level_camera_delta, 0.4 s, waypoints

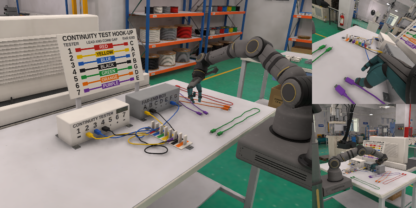R 208 461 1217, 21 91 -36, -83 -3 -55, 14, tips 12 21 104, 13 58 105, 6 36 62. Base. Camera 525, 1 37 93, 100 -3 0

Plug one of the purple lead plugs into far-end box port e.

R504502498500497496499t499499500i500500500m500500500 B500500500
